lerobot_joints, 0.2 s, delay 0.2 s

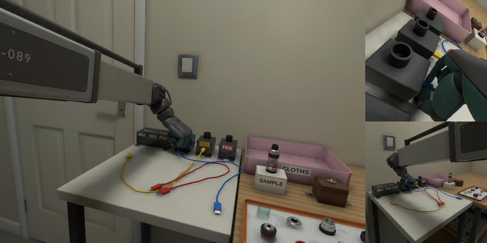R joints 4 80 251 -35 -77 105, 799 -153 17, 16 4 -99, -14 -99 -6, 0, tips 16 35 105, 19 59 103, 7 33 70, -8 28 65, -17 31 57. Torso joints 707. Base. Camera 36 -300 302, 96 18 -22, 20 -98 6
{"j1.pos": 3.9, "j2.pos": 79.9, "j3.pos": 251.1, "j4.pos": -35.2, "j5.pos": -76.9, "j6.pos": 104.8, "grip.pos": 0, "thumb_x.pos": 15.5, "thumb_y.pos": 35.1, "thumb_z.pos": 104.9, "index_x.pos": 18.8, "index_y.pos": 59.4, "index_z.pos": 103.1, "middle_x.pos": 6.9, "middle_y.pos": 32.5, "middle_z.pos": 69.7, "ring_x.pos": -7.7, "ring_y.pos": 28.4, "ring_z.pos": 65.1, "little_x.pos": -17.1, "little_y.pos": 31.2, "little_z.pos": 56.9, "t1.pos": 706.9, "forward.pos": 0.0, "left.pos": 0.0, "turn_left.pos": 0.0}

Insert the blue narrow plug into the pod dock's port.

{"j1.pos": 3.9, "j2.pos": 80.7, "j3.pos": 243.5, "j4.pos": -35.1, "j5.pos": -77.6, "j6.pos": 104.2, "grip.pos": 5, "thumb_x.pos": 15.5, "thumb_y.pos": 27.7, "thumb_z.pos": 104.7, "index_x.pos": 17.9, "index_y.pos": 67.0, "index_z.pos": 104.2, "middle_x.pos": 6.9, "middle_y.pos": 32.5, "middle_z.pos": 73.7, "ring_x.pos": -7.7, "ring_y.pos": 28.4, "ring_z.pos": 67.5, "little_x.pos": -17.3, "little_y.pos": 31.7, "little_z.pos": 58.4, "t1.pos": 706.8, "forward.pos": -0.1, "left.pos": 0.0, "turn_left.pos": 0.0}
